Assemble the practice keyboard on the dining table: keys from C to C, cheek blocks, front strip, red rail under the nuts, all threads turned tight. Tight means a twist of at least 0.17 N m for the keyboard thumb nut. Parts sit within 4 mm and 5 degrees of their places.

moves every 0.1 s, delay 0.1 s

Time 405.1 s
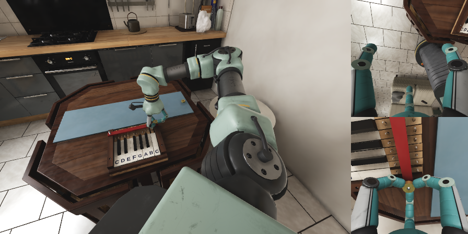C543 R476622369500600500543500590018t500482631i514508631m486509631e544547367 L378554270500600500555500583142t500582647i571459647m429459647e390509201 E444543

R500498497500570500500e499502500
R499497497500570500500
R499497498500570500500t500510494i486492490m513490490
R499497498500569500500
R498497498500569500500
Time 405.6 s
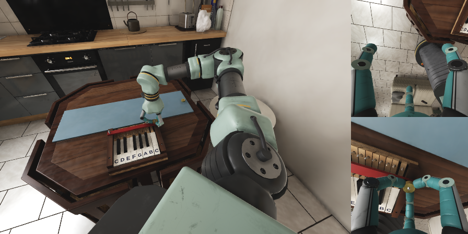C543 R476621369500600499600500503018t500482631i514509631m486509631e545548367 L378552270500600500555500583142t500582647i571459647m429459647e390508202 E444543

R498497498500570500500
R498497499500570500500
R498497499500570499500t500509494i487492490m511490490
R498497499500570500500e495501501
R498497499500570500500
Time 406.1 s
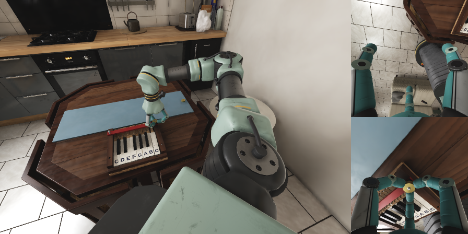C543 R475621369500600499548500412018t500482631i514509631m486509631e545551367 L378552270500600500555500583142t500582647i571459647m429459647e390509202 E444543

R498497500501569500500
R499498500500569500500
R499497500500568500500
R500497500500559500500
R500497500500547500500
